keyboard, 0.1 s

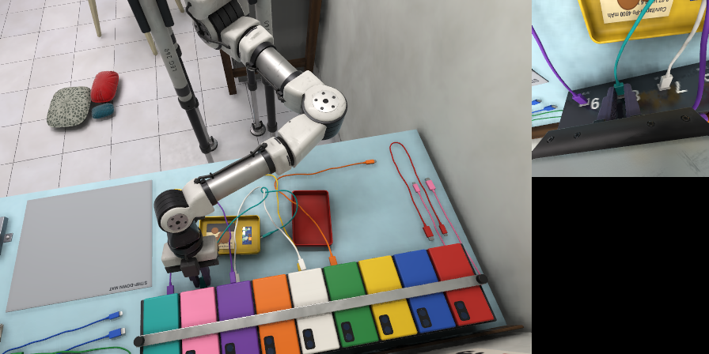R -183 741 98, 7 89 -45, 99 0 16, 15. Base. Camera 795, -4 90 44, 100 5 0

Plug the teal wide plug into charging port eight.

> s3 x15
